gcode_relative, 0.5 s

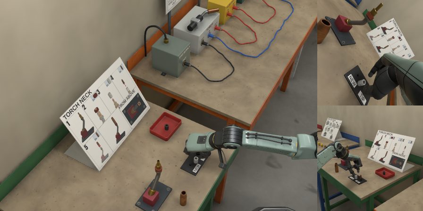R 483 104 60, 12 -28 -95, 97 24 5, 17, tips 19 31 149, 20 82 150, 8 52 90, -13 48 80. Camera 101 1042 1434, 35 -59 -73, -87 -50 -2

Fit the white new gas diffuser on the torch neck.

G91 G1 X-1.1 Y-0.7 Z-19.6 A-0.2 B0.4 C0.4 S16.9
M100 (thumb) 0.0 1.5 0.0
M100 (index) 1.0 -1.0 0.0
